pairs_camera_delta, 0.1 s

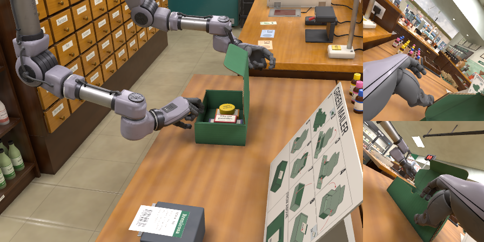R 38 -11 1233, 65 37 66, 53 -85 -6, 45, tips 15 17 124, 23 77 125, 5 77 125, -11 40 66, -27 37 60. L 279 -197 1354, 8 70 -71, -100 9 -2, 55, tips 15 -12 125, 24 -82 125, 5 -82 125, -11 -40 66, -27 -38 60. Base. Camera 1504, -6 -87 -49

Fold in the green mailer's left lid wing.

R: position x=-3 y=+9 z=+4 rotation rx=-1.1 ry=-0.5 rz=+1.2 grip=-15 thumb thumb_x=+0 thumb_y=+1 thumb_z=+0 index index_x=-2 index_y=-22 index_z=-6 middle middle_x=+0 middle_y=+0 middle_z=+0 ring ring_x=+0 ring_y=+0 ring_z=+0 little little_x=+0 little_y=+0 little_z=+0 | L: position x=-32 y=+4 z=-1 rotation rx=-0.1 ry=+0.0 rz=+0.0 grip=+1 thumb thumb_x=+0 thumb_y=+1 thumb_z=+0 index index_x=+0 index_y=+0 index_z=+0 middle middle_x=+0 middle_y=+0 middle_z=+0 ring ring_x=+0 ring_y=+0 ring_z=-1 little little_x=+0 little_y=+0 little_z=+0 | base forward=+0 left=+0 turn_left=+0.0
